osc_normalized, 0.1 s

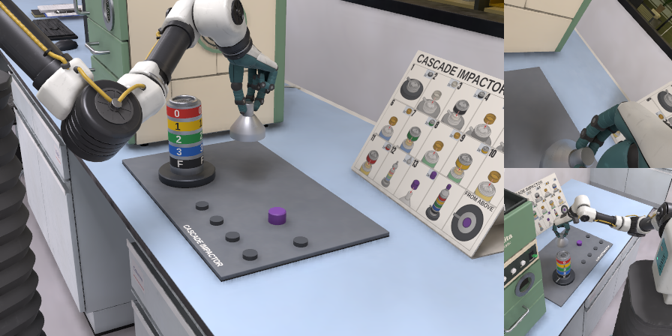R 476 -402 192, 0 0 -100, 100 -3 0, 14, tips 15 31 124, 25 60 125, 7 60 125, -9 41 57, -21 40 53. Base. Camera -551 -1095 581, 77 51 -39, 56 -83 0

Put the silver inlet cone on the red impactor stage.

[0.034, 0.085, 0.108, -0.002, -0.002, 0.096, 1.00, 0.000, 0.000, 0.000, 0.000, 0.000, 0.000, 0.000, 0.000, 0.000, 0.000, 0.000, 0.000, 0.000, 0.000, 0.000, 0.000, 0.000, 0.000]
